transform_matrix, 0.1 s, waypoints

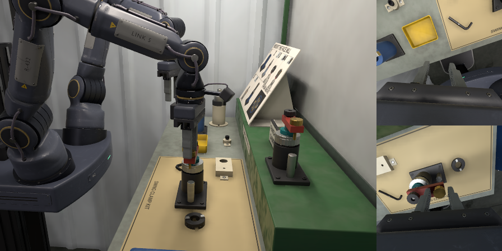R 488 -226 153, 0 0 -100, -19 -98 0, 37. L 401 118 206, -1 0 -100, -43 -90 0, 43. Base. Camera 541 -916 442, -8 95 -31, 100 8 0
right matrix: 0.982 -0.190 -0.003 0.488 -0.190 -0.982 -0.003 -0.226 -0.003 0.003 -1.000 0.153; gripper: 0.037
left matrix: 0.905 -0.426 -0.006 0.401 -0.426 -0.905 0.002 0.118 -0.006 0.001 -1.000 0.206; gripper: 0.043
base: 0.000 0.000 0.000

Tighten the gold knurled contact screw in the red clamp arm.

right matrix: 0.996 0.091 -0.003 0.488 0.091 -0.996 -0.003 -0.226 -0.004 0.003 -1.000 0.153
left matrix: 0.905 -0.426 -0.006 0.401 -0.426 -0.905 0.002 0.117 -0.006 0.001 -1.000 0.206
